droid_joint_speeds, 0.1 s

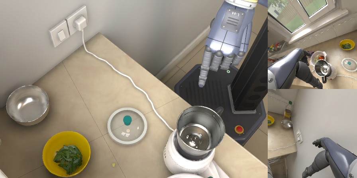R joints -65 97 35 72 -74 -108 -2, 482 52 424, 0 0 -100, 100 0 0, 96, tips 15 -12 123, 21 106 124, 4 106 125, -13 107 122, -28 104 102. L joints -9 113 44 88 -100 -99 -23, 360 474 454, 1 -1 -100, -38 -93 0, 72, tips 15 12 123, 15 -106 124, 6 -43 76, -10 -39 69, -21 -38 62. Torso joints 655. Camera 547 884 1072, -3 -48 -87, -100 3 2

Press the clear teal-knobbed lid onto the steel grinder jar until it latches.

[0.01, 0.03, -0.01, -0.04, -0.01, -0.01, 0.01, 0.00, 0.000, 0.000, 0.000, 0.000, 0.000, 0.000, 0.000, 0.000, 0.000, 0.000, 0.000, 0.000, 0.000, 0.000, 0.000, 0.24, -0.17, -0.22, -0.04, 0.28, -0.30, -0.03, 0.25, 0.000, 0.000, 0.000, 0.000, 0.000, 0.000, 0.000, 0.000, 0.000, 0.000, 0.008, 0.011, 0.000, 0.000, 0.000, -0.011]
